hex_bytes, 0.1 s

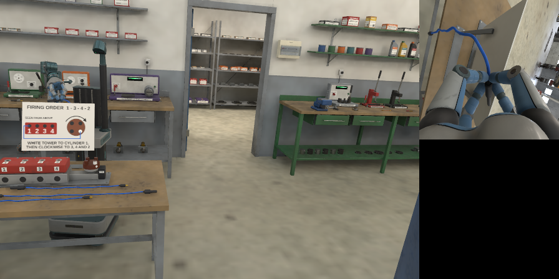R -938 438 2042, 43 70 -56, -27 -49 -83, 14, tips 0 -14 153, 12 0 152, 0 19 155, -21 0 155. Base. Camera 870, 2 30 95, 100 -7 0

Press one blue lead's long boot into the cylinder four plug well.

8AB8457A37EF8547C1FFF800800800800800800800800800800800800800800800
